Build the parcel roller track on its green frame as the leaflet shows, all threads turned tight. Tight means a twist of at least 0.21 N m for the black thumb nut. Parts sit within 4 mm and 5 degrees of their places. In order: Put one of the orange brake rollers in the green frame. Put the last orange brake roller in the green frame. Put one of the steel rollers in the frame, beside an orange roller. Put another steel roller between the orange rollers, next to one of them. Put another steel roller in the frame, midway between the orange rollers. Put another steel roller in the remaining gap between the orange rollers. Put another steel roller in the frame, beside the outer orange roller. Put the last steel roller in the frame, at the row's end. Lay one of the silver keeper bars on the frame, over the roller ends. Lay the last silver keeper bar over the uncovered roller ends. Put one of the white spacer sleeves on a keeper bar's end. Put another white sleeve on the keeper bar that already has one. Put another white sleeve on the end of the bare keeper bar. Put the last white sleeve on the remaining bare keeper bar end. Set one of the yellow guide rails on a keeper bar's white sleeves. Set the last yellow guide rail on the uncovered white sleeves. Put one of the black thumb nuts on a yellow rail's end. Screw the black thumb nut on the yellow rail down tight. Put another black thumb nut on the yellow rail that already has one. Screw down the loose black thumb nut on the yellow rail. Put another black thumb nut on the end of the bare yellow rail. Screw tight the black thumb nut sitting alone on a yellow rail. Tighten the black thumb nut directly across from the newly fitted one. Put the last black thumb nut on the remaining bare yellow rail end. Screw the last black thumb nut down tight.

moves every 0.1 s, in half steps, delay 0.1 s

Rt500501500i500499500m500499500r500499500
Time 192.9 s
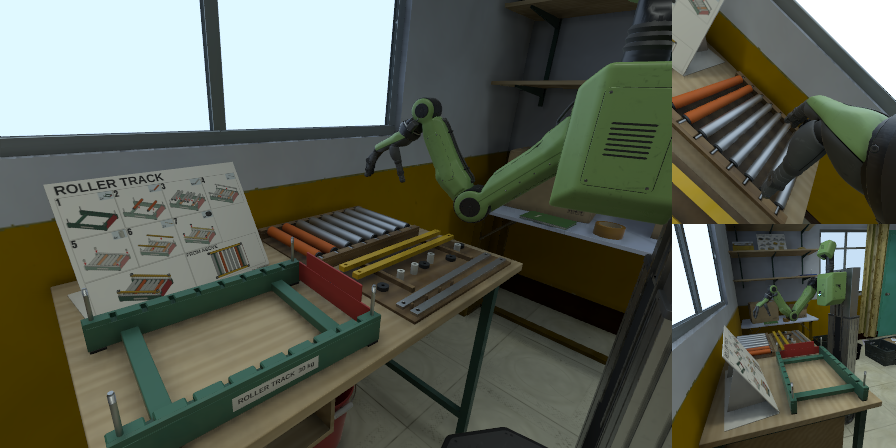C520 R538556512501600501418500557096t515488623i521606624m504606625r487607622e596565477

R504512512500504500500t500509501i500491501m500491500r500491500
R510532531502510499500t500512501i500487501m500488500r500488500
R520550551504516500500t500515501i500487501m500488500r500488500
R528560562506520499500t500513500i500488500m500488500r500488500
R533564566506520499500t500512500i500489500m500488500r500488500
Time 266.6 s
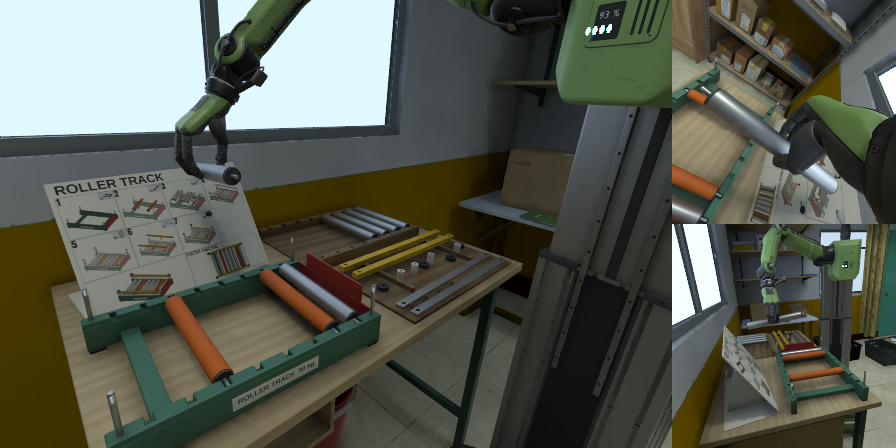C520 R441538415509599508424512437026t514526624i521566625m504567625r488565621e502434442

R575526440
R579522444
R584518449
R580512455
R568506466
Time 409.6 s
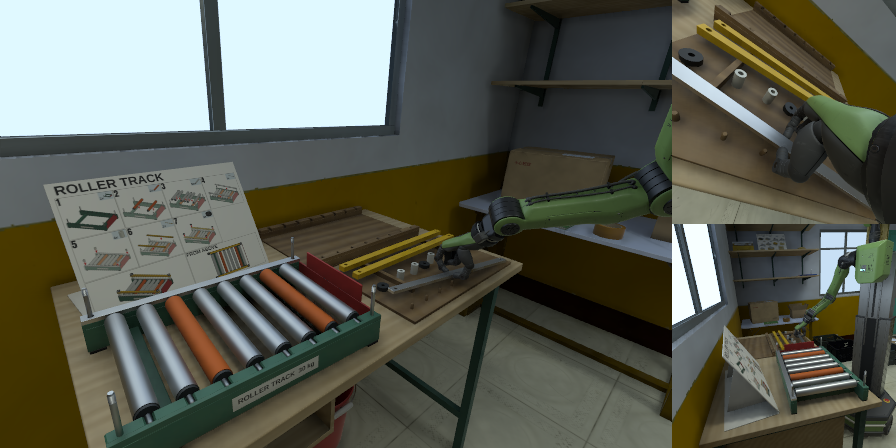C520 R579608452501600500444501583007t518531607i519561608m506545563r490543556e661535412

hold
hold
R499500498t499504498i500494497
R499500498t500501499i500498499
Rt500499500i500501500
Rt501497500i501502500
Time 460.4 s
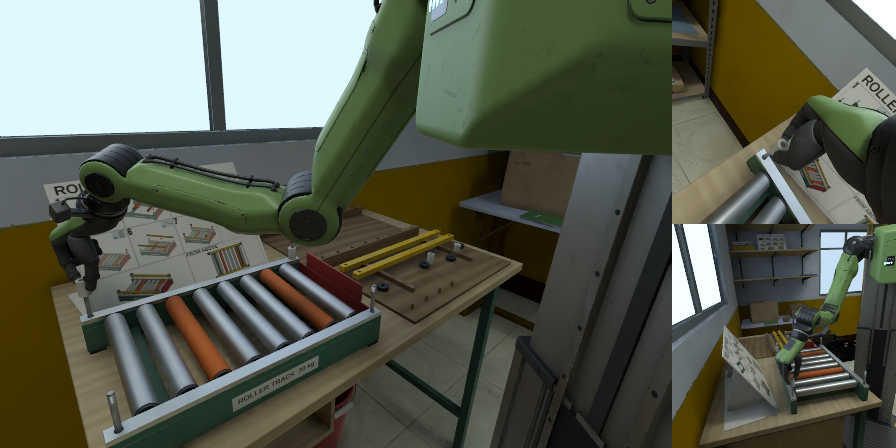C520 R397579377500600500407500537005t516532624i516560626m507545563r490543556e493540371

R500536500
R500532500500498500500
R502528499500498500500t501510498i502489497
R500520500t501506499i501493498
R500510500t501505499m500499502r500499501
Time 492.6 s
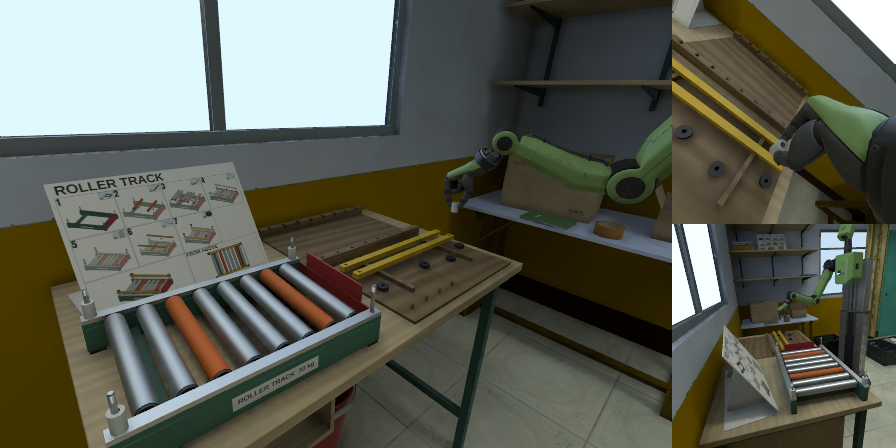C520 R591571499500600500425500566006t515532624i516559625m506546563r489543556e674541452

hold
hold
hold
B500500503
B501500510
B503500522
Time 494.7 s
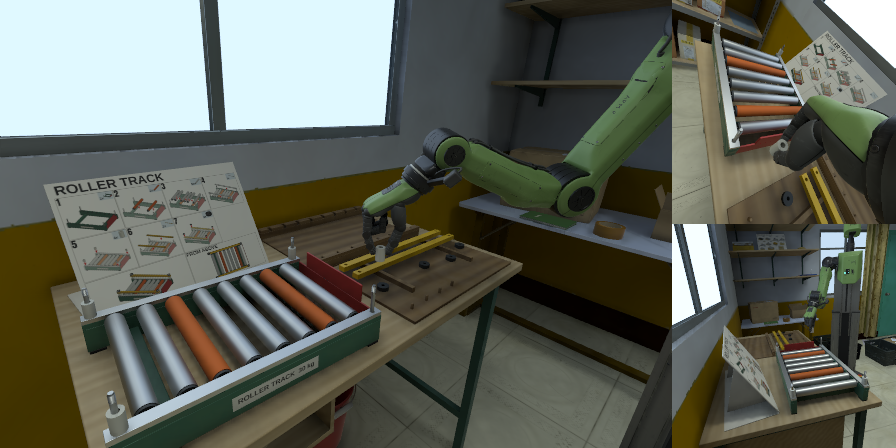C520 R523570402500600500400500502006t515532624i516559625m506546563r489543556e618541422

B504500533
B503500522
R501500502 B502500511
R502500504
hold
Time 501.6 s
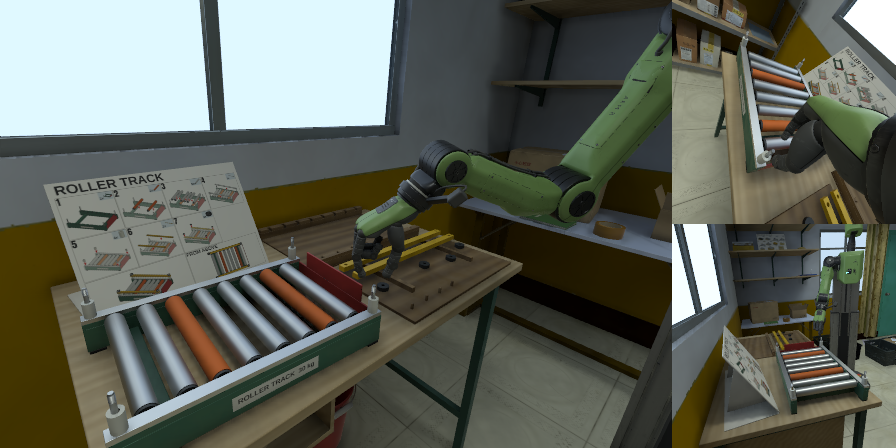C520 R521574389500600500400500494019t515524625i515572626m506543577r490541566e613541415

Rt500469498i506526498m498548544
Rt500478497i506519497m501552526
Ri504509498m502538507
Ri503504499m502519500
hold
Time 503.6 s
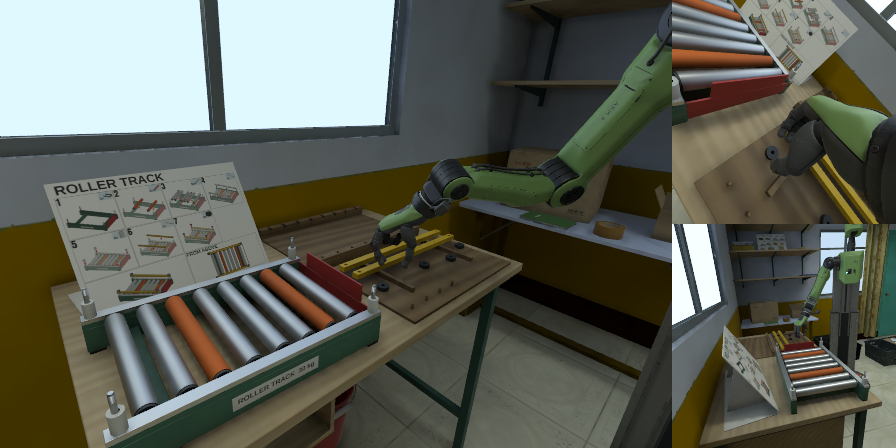C520 R537588431503600502409502540037t515518625i523570625m506570625r490541566e627542443

R539514586505524504500t500506499i500499499m500499499
R540510588505524504500t499503500i500501500m500502500
R541506589506524506500t500501500
R542500588506522508500r500501500
R542494587505520509500
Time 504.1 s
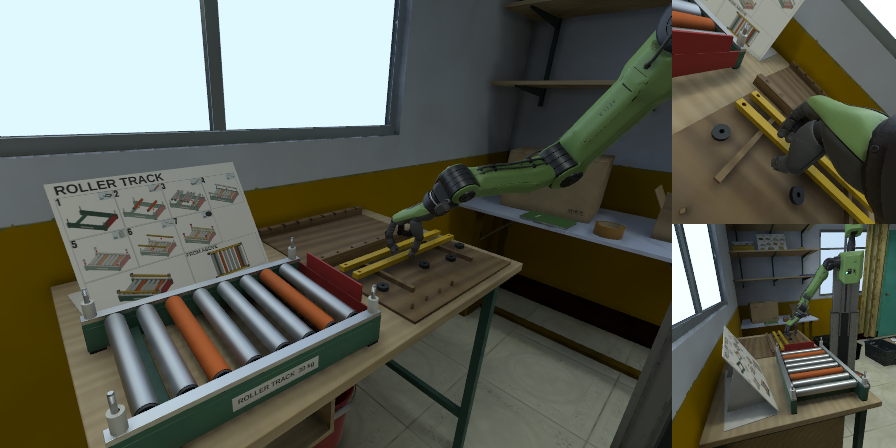C520 R547591455499600506420495560031t515523624i523569625m506570625r490540566e637535461

R541490585506520511500
R536488581506520511500
R530486565505516509500
R523488547504512507500
R511492526
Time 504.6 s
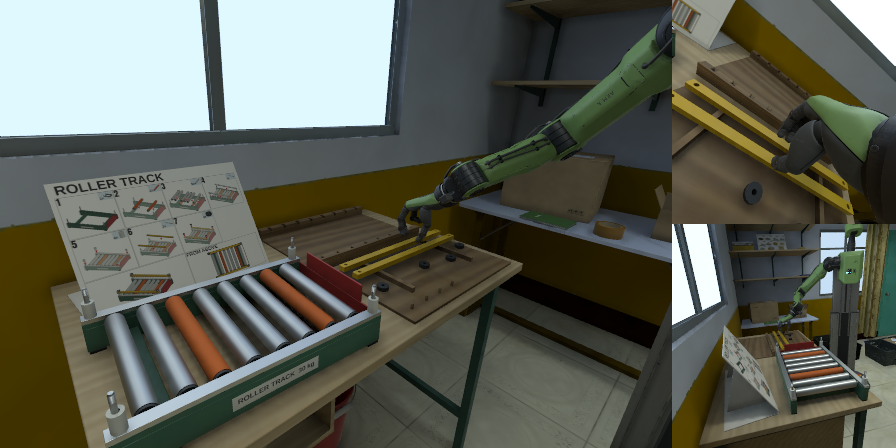C520 R556588476491599511432486572032t515523624i523569625m506570625r490541566e644521477

R505496509501502502500
hold
R500500500
hold
R500510500e499512498
R500526500e499528498
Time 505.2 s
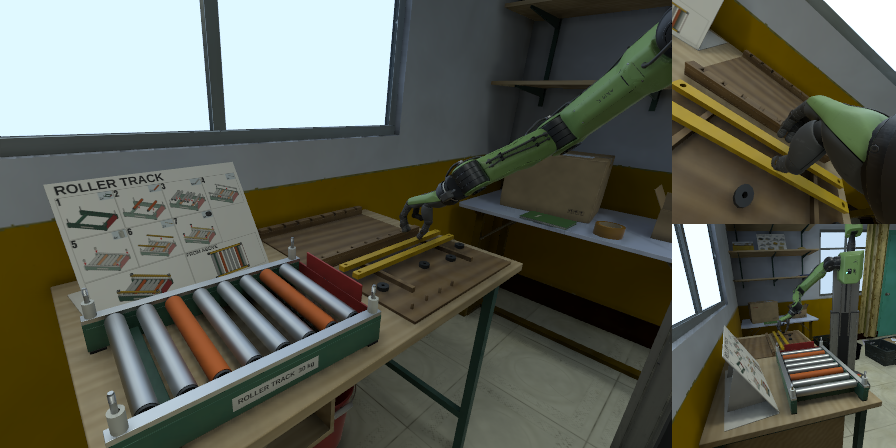C520 R557588478490599511433485573032t515523624i523569625m506570625r490541566e644518480

R499536498e500538500
R499534498e500534500
R500520500e500520500
hold
hold
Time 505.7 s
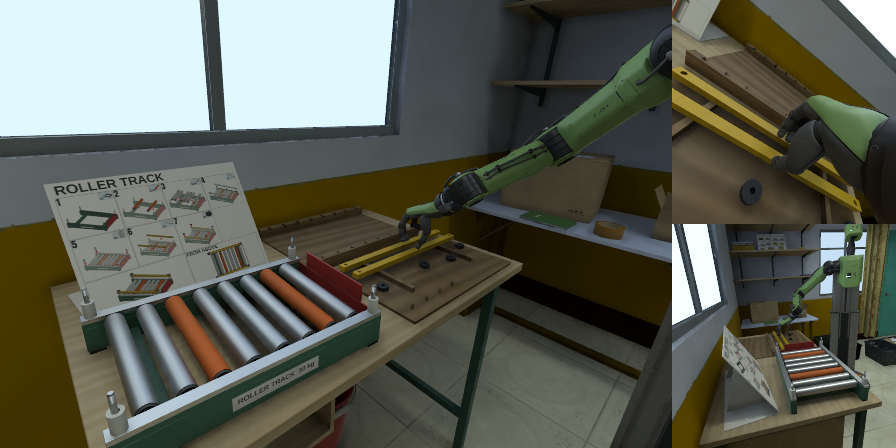C520 R557595479490599511434485573032t515523624i523569625m506570625r490541566e644525480

hold
hold
R500512500499500498500
R501524497496500497500
R501530497496500497500
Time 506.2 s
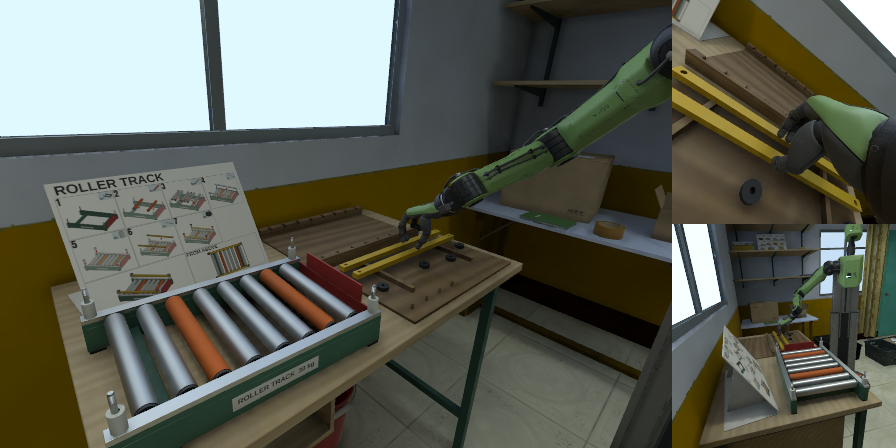C520 R557596479490599511433485573032t515523624i523569625m506570625r490541566e644526480

R500528500496500497500
R500526500496500497500
R500520500
R500510500
hold
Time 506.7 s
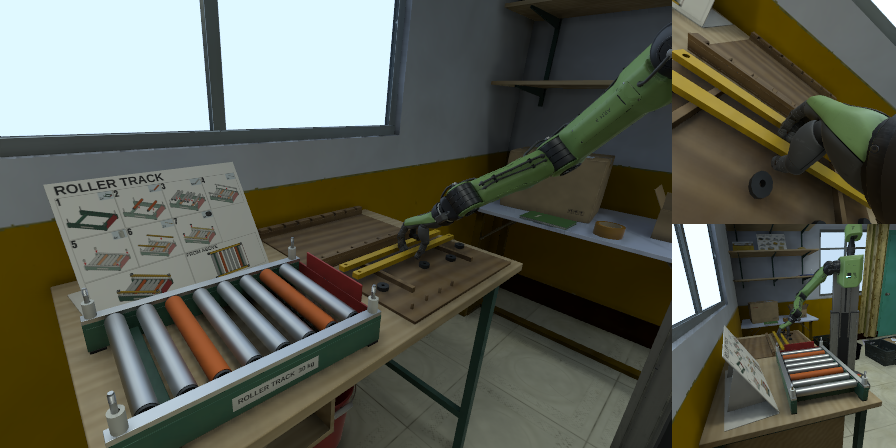C520 R557603478493599508433489574032t515523624i523569625m506570625r490541566e645531476

hold
Rt500504500i500496500m500496500
Rt500505500
Rt500505500i500495500m500496500
Rt500504500i500495500m500496500
R500500500t500504500i500495500m500496500
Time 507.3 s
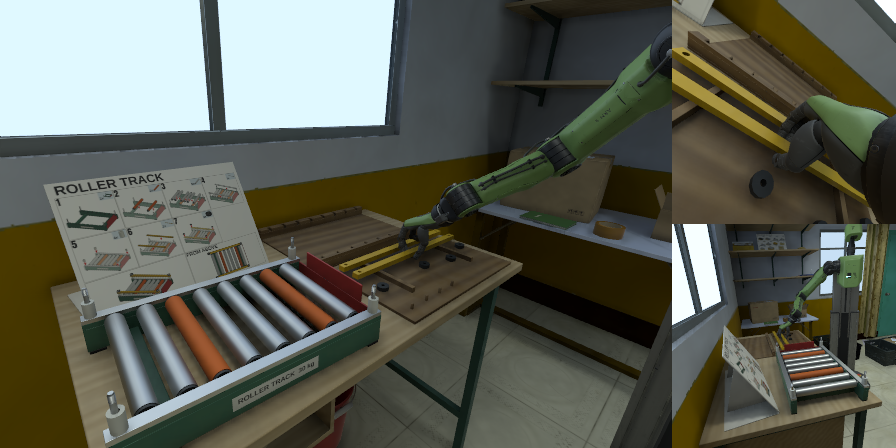C520 R557604478493599508433490574023t515528624i523566625m506566625r490541566e645531475

Rt500504500i500495500m500496500
Rt500499500i500500499m500495500
Rt500504499i500497499m500498499
Rt501513496i499494498m500496498r500500498
Rt502522493i499490497m500493496r500500497
Rt502522492i498490497m499492496r500500497
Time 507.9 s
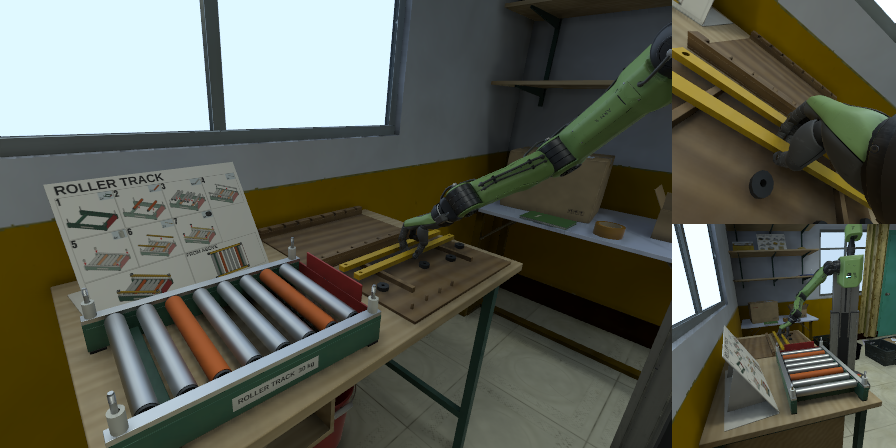C520 R557604478493599508433490574016t515531624i524561625m506562625r490541565e645531475

Rt502521493i498489497m499491496r500500497
Rr500500497
Rr500500497
Rr500500497
R500496500
R500482500503500501500r500501497
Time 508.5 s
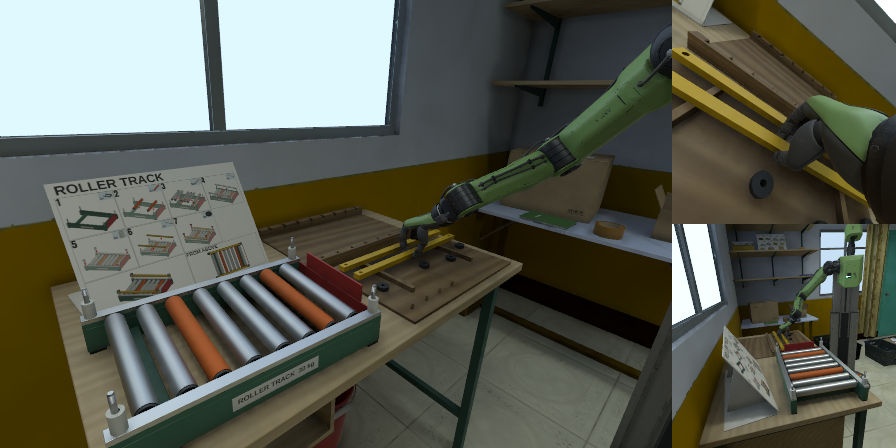C520 R557604478493599507433490574015t515532624i524561626m506562625r490541559e645531475

R496466497504502503500
R482450496505506504500
R465440494507510505500r500501499
R450438491506514503500
R439436487504518503500
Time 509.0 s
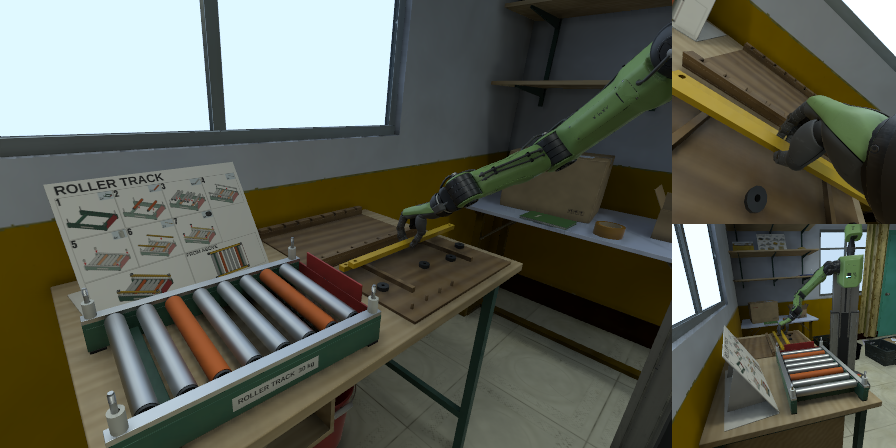C520 R553594478490599512437485576015t515532624i524561626m506562625r490542556e642528477

R440436484501518502500
R447438485500518500500
R458444486500516500500
R470454486497510499500
R485474492500506500500
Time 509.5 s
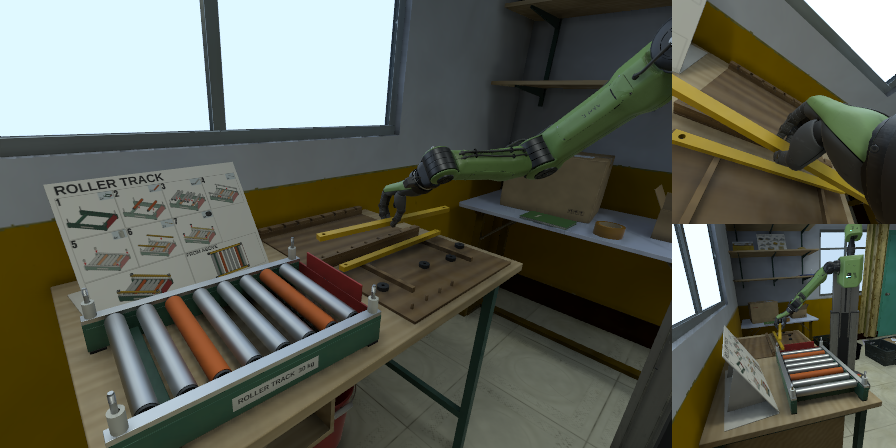C520 R539578474491599514450483585015t515532624i524561626m506562625r490543556e627532469

R496490497500502500500
hold
hold
hold
R500498500 B505500501
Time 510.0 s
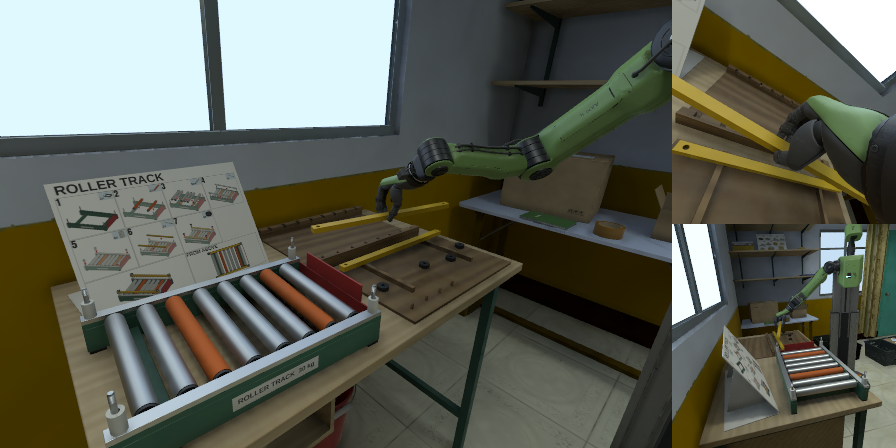C520 R537574473492599514452484586015t515532624i524561626m506562625r490543556e624532468

B515500504
B526500507
B535500511
B543501513
B551501515
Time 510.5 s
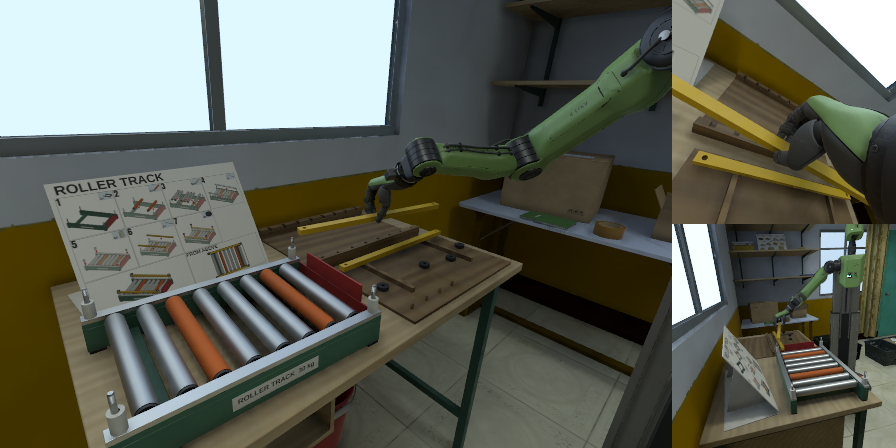C520 R526574467491599514450484585015t515532624i524561626m506562625r490543556e613532464

B558501515
B563501517
B566501518
B567501519
B567501519
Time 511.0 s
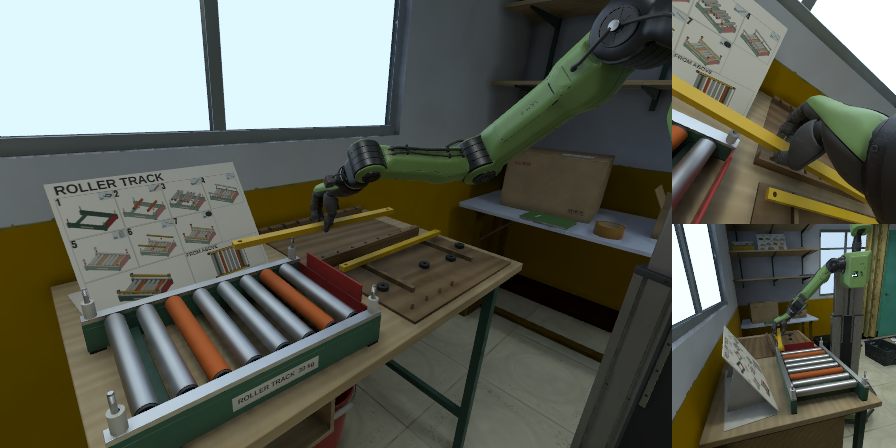C520 R490574446491599514445484582015t515532624i524561626m506562625r490543556e578532448

B565501518
B562501517
B557501516
B550501514
B542501511
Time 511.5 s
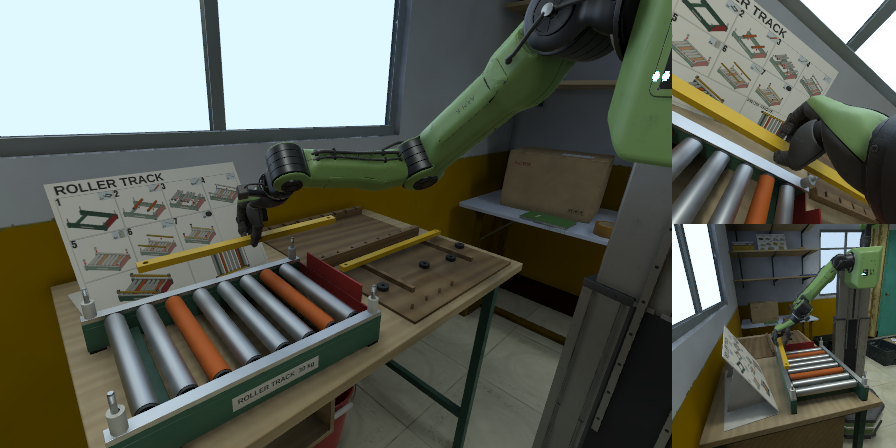C520 R454574421490599513440484578015t515532624i524561626m506562625r490543556e541532429

B533501508
B523500505
B513500502
hold
hold
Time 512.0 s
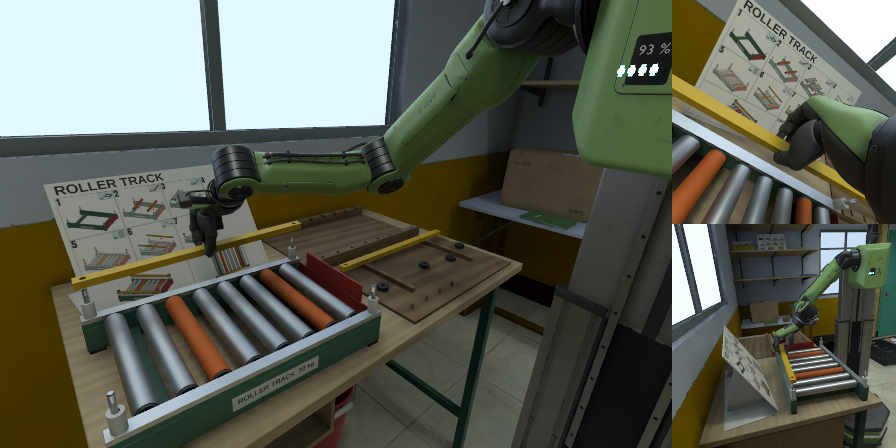C520 R437574409490599513437484576015t515532624i524561626m506562625r490543556e525532419

hold
hold
hold
hold
Ri498488496r499501500
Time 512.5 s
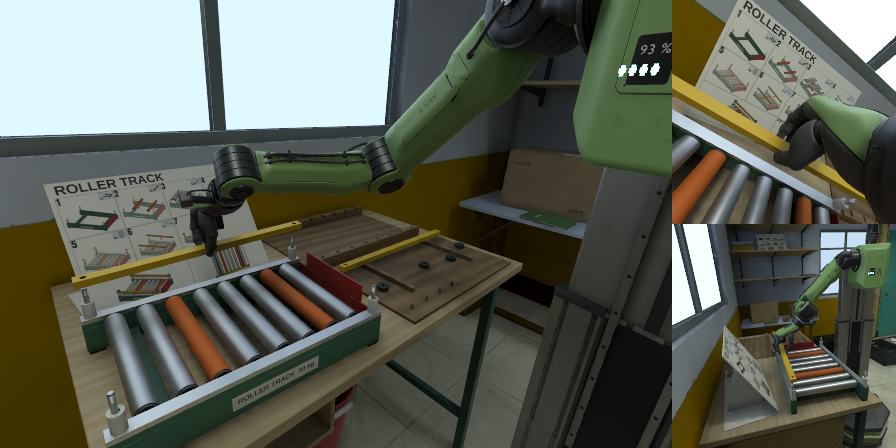C520 R438574409489599513437484576015t515532624i524561626m506562625r490543556e525532419

hold
hold
hold
R498504501499500503500
R496510502497500504500
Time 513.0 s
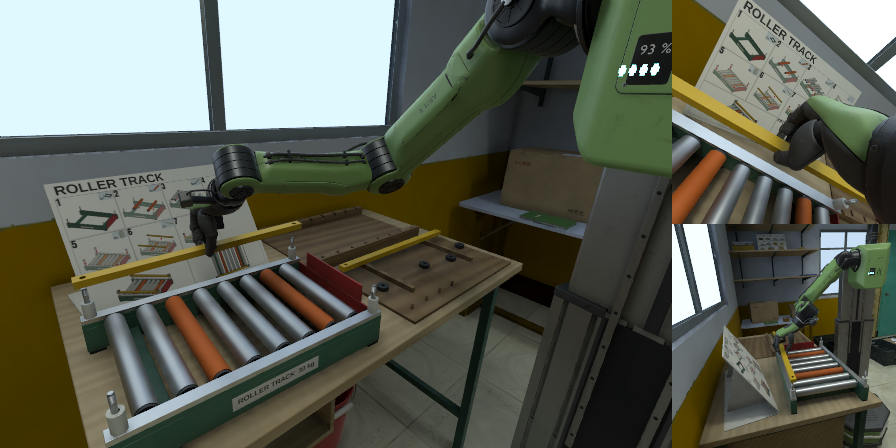C520 R438574409489599513437484576015t515532624i523561626m506562625r489543556e525532419

R496512502497500504500
R496508502497500504500
R498504501
hold
hold
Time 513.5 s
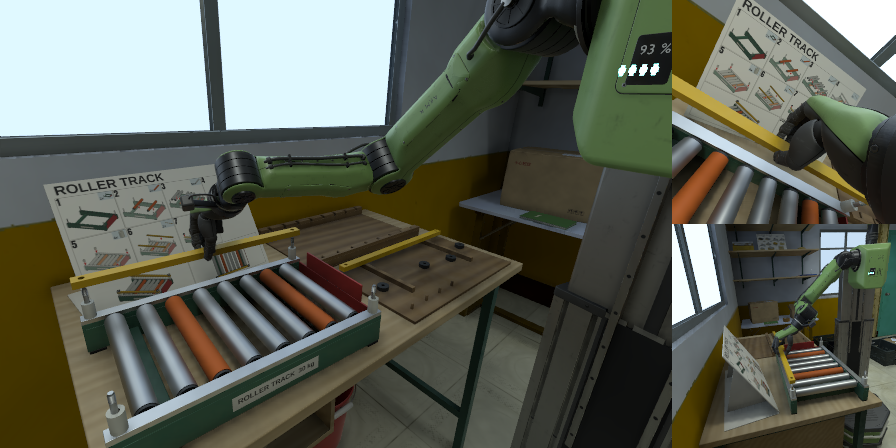C520 R437577409487599510438483576015t515532624i523561626m506562625r489543556e525532420

hold
hold
hold
R501498497
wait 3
R500506500
R500512500499500498500
R500514500
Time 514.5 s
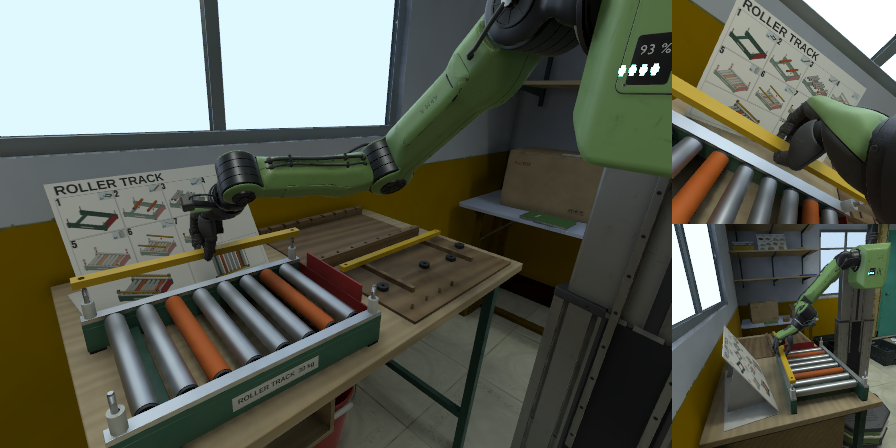C520 R437577409487599510438484576015t515532624i523561626m506562625r489543556e525532419

R499510498497500499500
R500506500
hold
R500500500500500500500
hold
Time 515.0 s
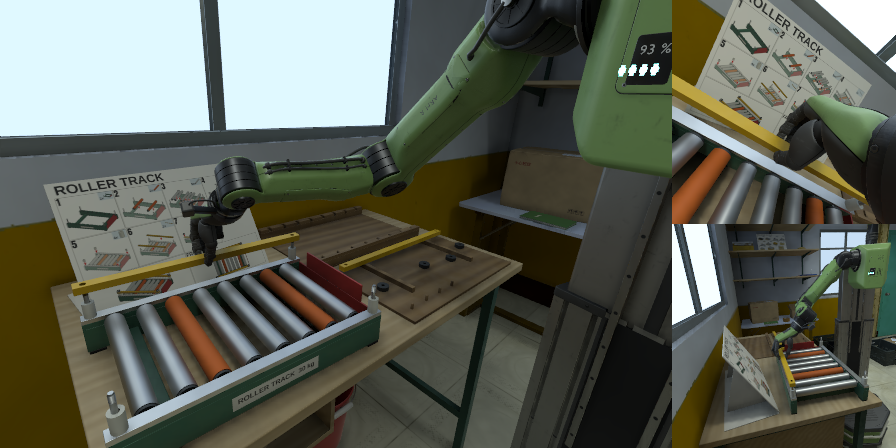C520 R436580409488599509438485577015t515532624i523561626m506562625r489543556e526533419

hold
R502510499499500498500
R502520499
R500522500497500499500
R500518500497500499500
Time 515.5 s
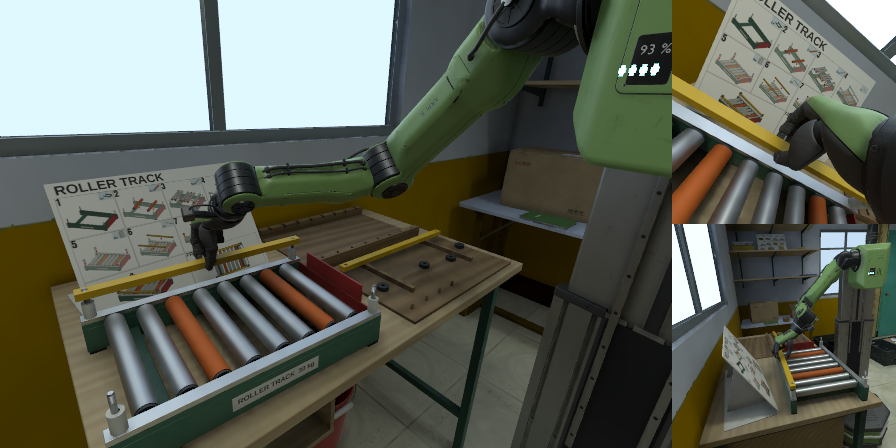C520 R437583409489599508437487577015t515532624i523561626m506562625r489543556e526534418

hold
R499502498
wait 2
Rt502515495i499491497m500494498
Rt500505499i500497499m500498499
Rt500499500i500501500m500501500
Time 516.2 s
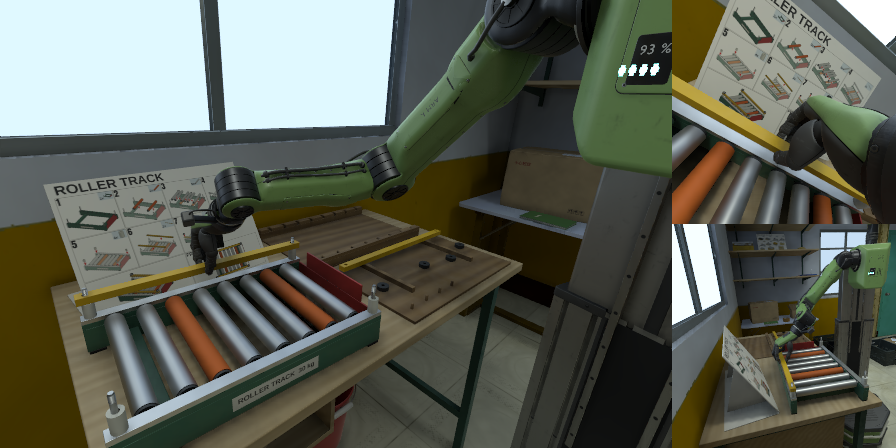C520 R436585409489599507437488577015t515531624i523561626m506562625r489543556e526535417

Rt500498500i500502500m500502500
Rt500497500i499503500m500503500
Rt500497500i500504500m500504500
Rt500496500i500506500m500504500r500498504
Ri500504500m500503500r501497506
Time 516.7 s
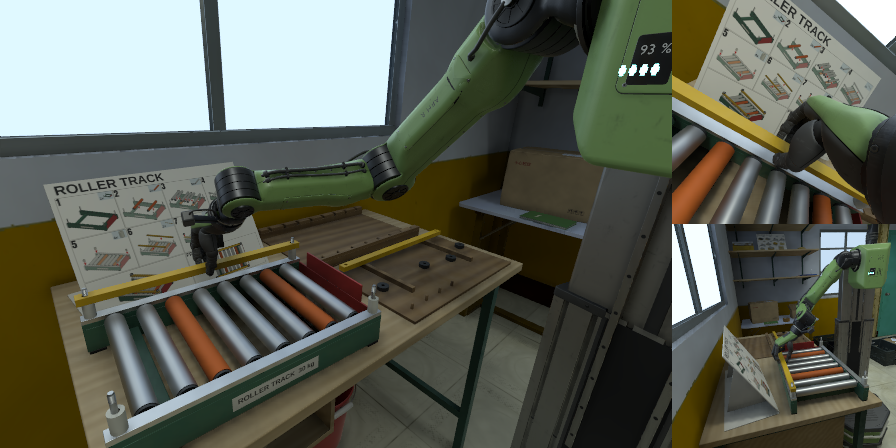C520 R436585409489599507437488577023t515528624i523565626m506565625r489543556e526535417

Ri500502500r501497507
Rr500499505
Rr500500504
hold
hold
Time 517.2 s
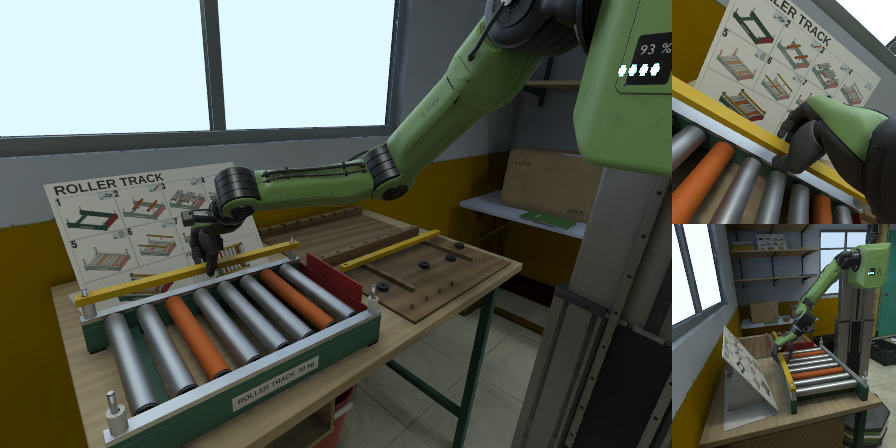C520 R436585409489599507437488577029t515525624i523569626m506568625r490540565e526535417

R500488500
R500474500504500503500t500499500i500501500m500502500
R502464499504500503500
R502464499504500503500m500501500
R500478500
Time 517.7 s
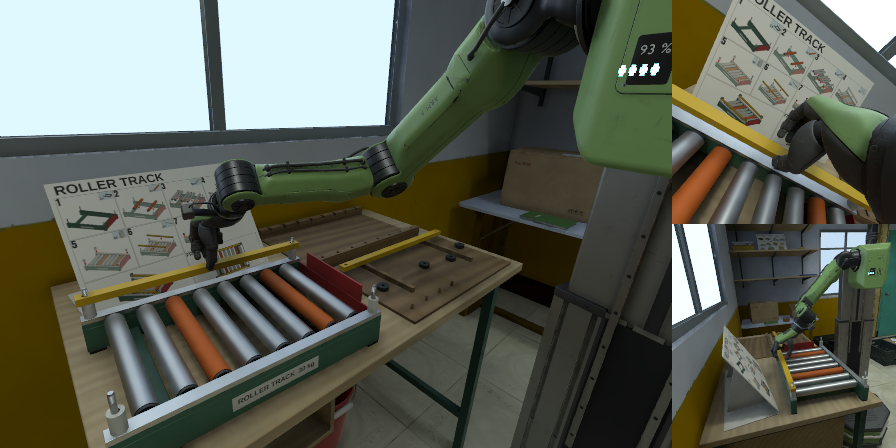C520 R437580409488599509438485577031t515524624i523570626m506570625r490540566e526533418

hold
R500498500500500500500
hold
hold
R502492499e500492500
R500476500e500476500
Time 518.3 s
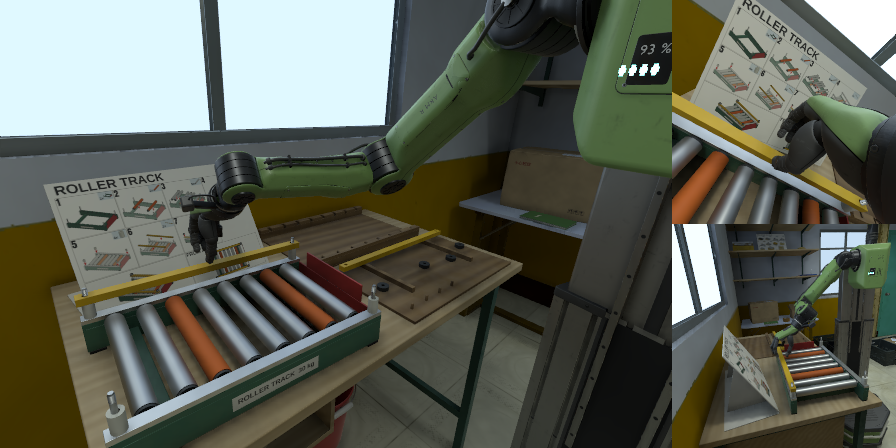C520 R437577409487599510438484577031t515524624i523570626m506570625r490540566e525532419

R500460500e500462500
R500448500e498454501
R502442499e496452502
R500448500e498454501
R501454502e500456500
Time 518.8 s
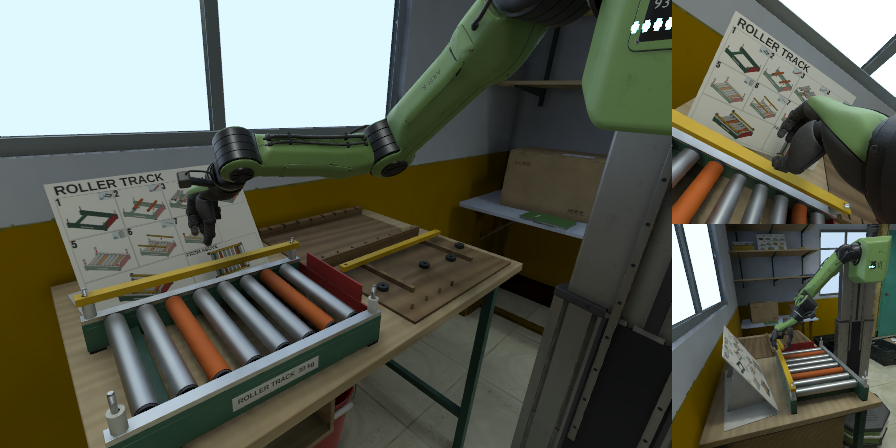C520 R437566409487599511438483577031t515524624i523570626m506570625r490540566e525522420

R501460502e500458500
R500468500e504460498
R500484500e501478497
hold
hold
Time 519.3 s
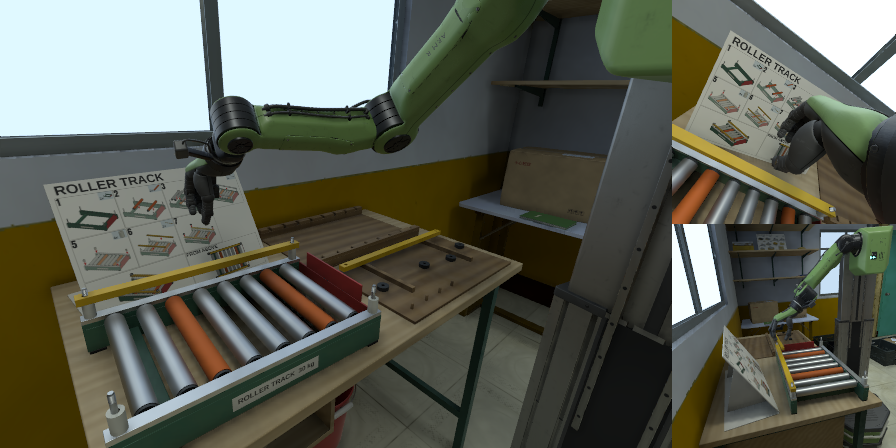C520 R436556409487599510438484577031t515524624i523570626m506570625r490540566e525512419

hold
hold
R502498499
B494500498
B482500492
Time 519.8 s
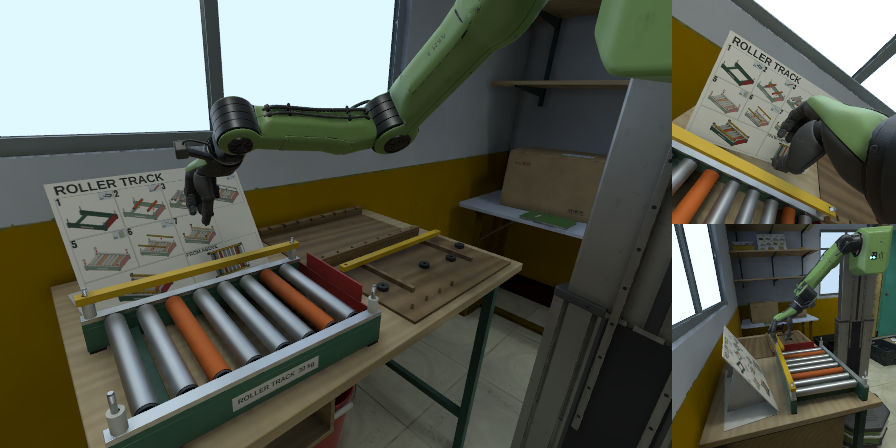C520 R437557409487599510438484577031t515524624i523570626m506570625r490540566e525512419

B467500486
B454501481
B446501477
R506496503 B442501476
B442501476
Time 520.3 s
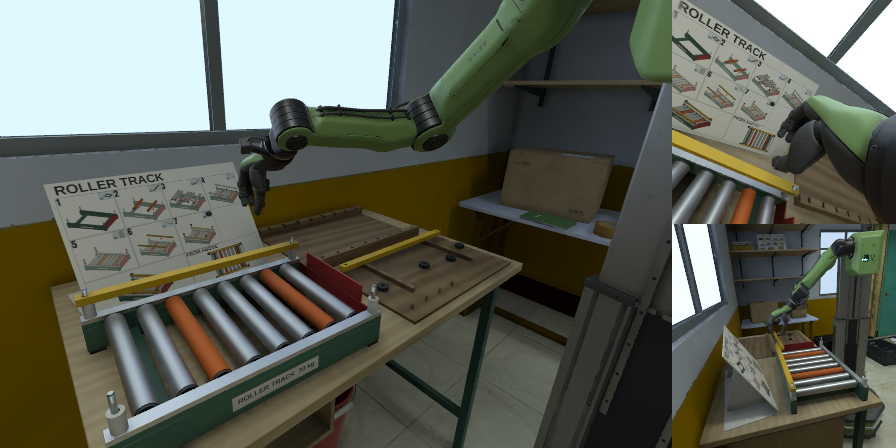C520 R461557430487599511443484580031t515524624i523570626m506570625r490540566e547512432

B447501478
B455501481
R498500496 B468501487
B483500493
hold
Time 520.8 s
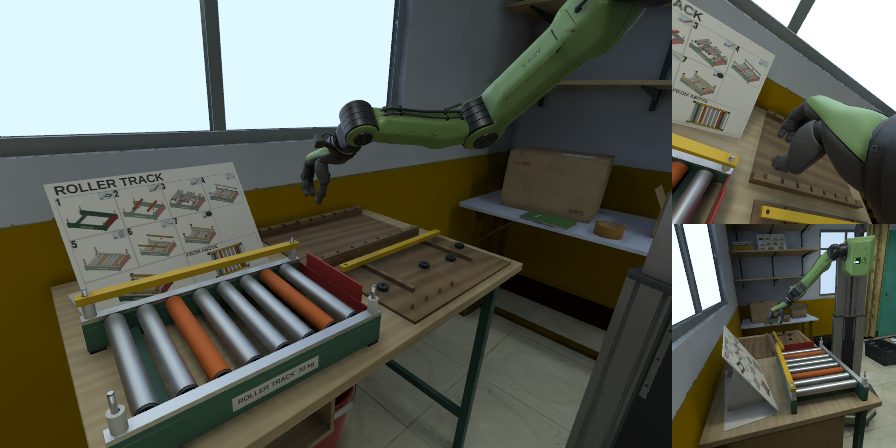C520 R490556450488599511449484584031t515524624i523570626m506570625r490540566e577512447

hold
hold
hold
hold
hold
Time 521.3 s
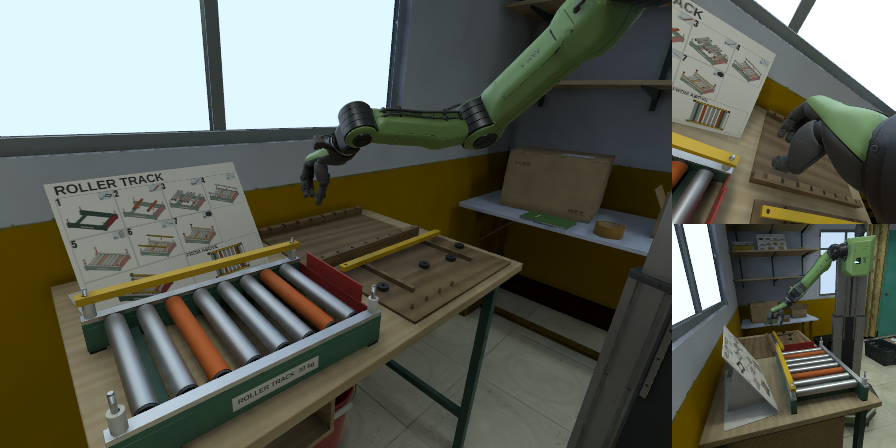C520 R489557450488599512448484584031t515524624i523570626m506570625r490540566e578512448

hold
hold
R511518512
R526536527503498501500
R539550538503496501500
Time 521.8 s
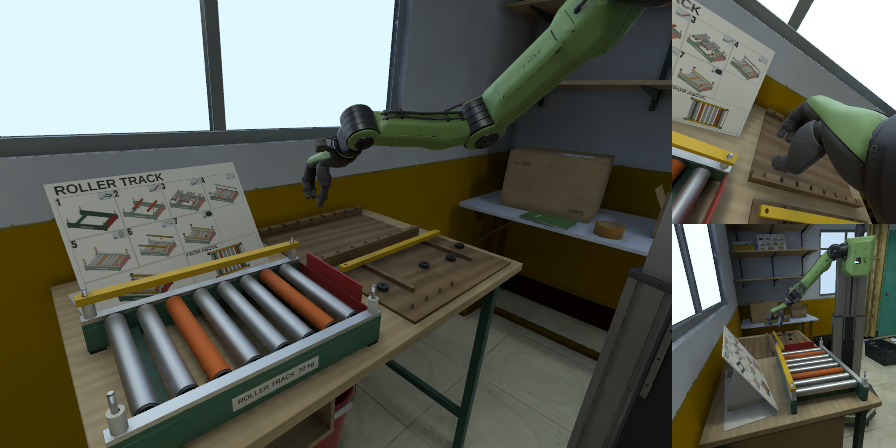C520 R490559451488599512448484584031t515524624i523570626m506570625r490540566e579512449

R546558544503496501500
R551560545502494499500
R553556544502494499500
R557554544499494498500
R562552544499494498500
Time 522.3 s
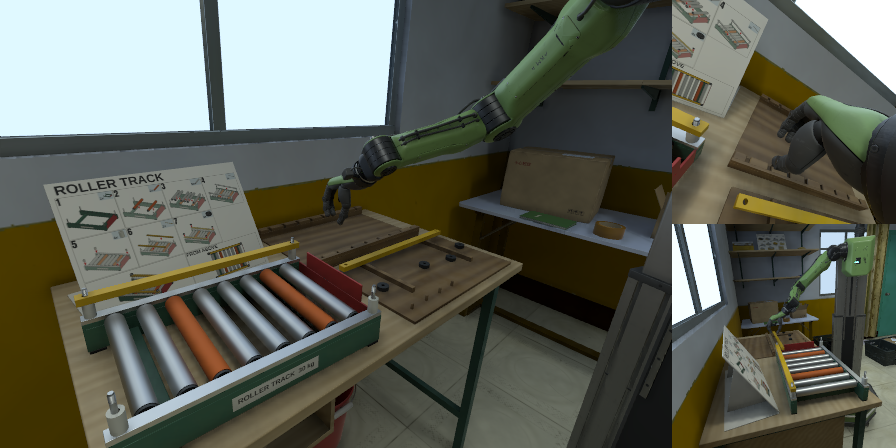C520 R504575464488598513444482581031t515524624i523570626m506570625r490540566e590508456

R566548544498492496500
R568546543497492495500
R571542544495494496500
R574538542494494494500
R576534541494494494500
